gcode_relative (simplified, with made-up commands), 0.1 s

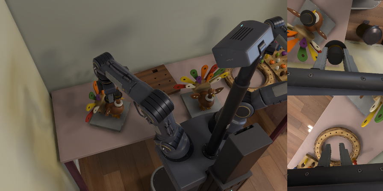R 240 -419 326, 0 0 -100, 80 59 0, 18. L 325 374 345, 0 0 -100, -100 8 0, 33. Base. Camera -413 538 1318, 55 -25 -79, -42 -91 0

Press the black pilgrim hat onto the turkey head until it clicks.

T2 G91 G1 X-4.5 Y-23.6 Z0.3 A-0.2 B0.0 C-1.7 S0.0
